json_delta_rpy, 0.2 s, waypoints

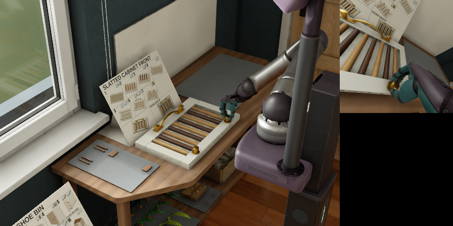R 421 -321 57, 0 0 -100, 93 -36 0, 17, tips 14 29 124, 24 61 125, 6 63 125, -10 43 56, -22 42 51. Base. Camera -480 1453 1382, 47 -69 -55, -83 -56 -1

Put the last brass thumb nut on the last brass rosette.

{"arm": {"position": {"x": -0.6, "y": 0.9, "z": 0.5}, "rotation": {"roll": 0.0, "pitch": 0.1, "yaw": -35.5}, "grip": 0.04, "thumb": {"thumb_x": 2.9, "thumb_y": 13.1, "thumb_z": -3.8}, "index": {"index_x": -1.2, "index_y": -6.0, "index_z": -1.8}, "middle": {"middle_x": 0.1, "middle_y": -6.3, "middle_z": -3.0}, "ring": {"ring_x": -0.5, "ring_y": -1.5, "ring_z": 0.7}, "little": {"little_x": 0.3, "little_y": 0.0, "little_z": -0.1}}, "base": {"forward": -0.2, "left": 0.0, "turn_left": 0.0}}
